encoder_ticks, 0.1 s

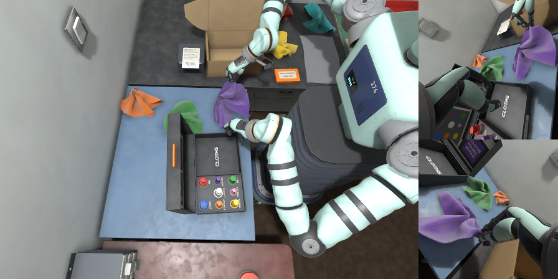R joints 68 76 -83 133 52 -67 97, 420 -203 110, 0 0 -100, 97 24 0, 0, tips 11 30 107, 18 41 105, 3 41 106. L joints 50 42 -41 126 77 -103 70, 431 69 173, 0 0 -100, -82 58 0, 30, tips 13 -18 104, 17 -60 105, 4 -60 106. Torso joints 267. Base. Camera 539 379 870, -2 -39 -92, -100 1 2
2819,2912,1104,3559,2643,1280,3149,0,11,30,107,18,41,105,3,41,106,2616,2521,1579,3478,2919,878,2846,30,13,-18,104,17,-60,105,4,-60,106,267,0,0,2048

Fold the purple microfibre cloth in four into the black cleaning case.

2823,2914,1105,3559,2649,1281,3146,0,16,66,90,16,22,96,5,29,99,2615,2520,1579,3478,2919,878,2846,29,13,-18,104,17,-60,105,4,-60,105,267,0,0,2048
